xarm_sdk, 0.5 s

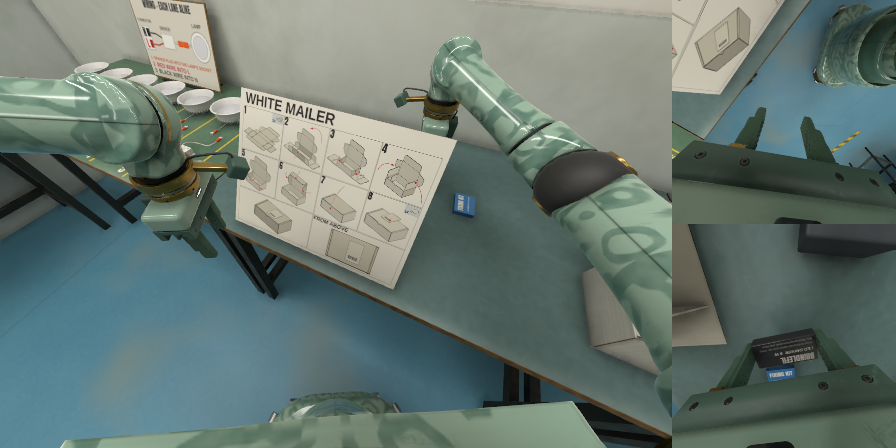R 657 -254 98, 0 -2 -100, 94 -33 0, 79. L 418 195 136, 0 0 -100, -100 1 0, 50. Base. Camera 182 -4 468, 60 -4 -80, -6 -100 0
right.set_servo_cartesian([656.6, -253.6, 97.6, 179.8, 0.9, 70.6])
right.set_gripper_position(609)
left.set_servo_cartesian([418.2, 194.8, 136.3, 180.0, 0.1, -90.3])
left.set_gripper_position(384)
base.move(0.0, 0.0, 0.0)

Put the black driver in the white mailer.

right.set_servo_cartesian([577.3, -287.6, 143.0, 180.2, 0.9, 68.0])
right.set_gripper_position(535)
left.set_servo_cartesian([417.9, 194.5, 136.5, 180.0, 0.1, -90.3])
base.move(0.1, 0.1, 0.0)
